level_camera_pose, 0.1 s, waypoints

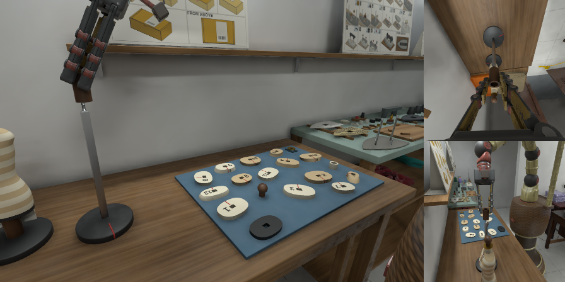R -235 23 410, -45 88 -16, 35 1 -93, 27. Camera 355, 0 34 94, 100 -1 0
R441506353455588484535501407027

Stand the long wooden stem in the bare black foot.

R441508352455588484535501406022
